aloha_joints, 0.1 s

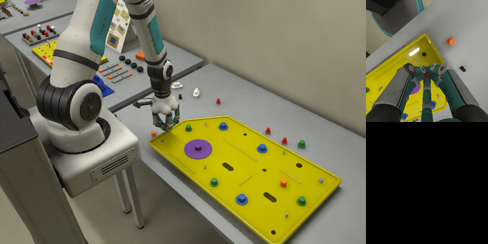R joints -25 38 128 0 14 19, 410 162 70, 0 0 -100, 99 11 0, 8, tips 0 -11 146, 11 -4 145, 7 10 146, -7 10 146, -11 -4 146. Torso joints 875. Base. Camera -93 -666 885, 44 63 -64, 79 -61 -6
[-0.430, 0.656, 2.235, -0.004, 0.249, 0.328, 0.05, 0.000, -0.011, 0.146, 0.011, -0.004, 0.145, 0.007, 0.010, 0.146, -0.007, 0.010, 0.146, -0.011, -0.004, 0.146, 0.875, 0.000, 0.000, 0.000]

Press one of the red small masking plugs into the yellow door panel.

[-0.463, 0.637, 2.289, -0.009, 0.215, 0.357, 0.00, 0.000, 0.001, 0.139, -0.006, 0.002, 0.134, -0.005, -0.006, 0.133, 0.004, -0.005, 0.134, 0.008, 0.002, 0.133, 0.875, 0.000, 0.000, 0.000]
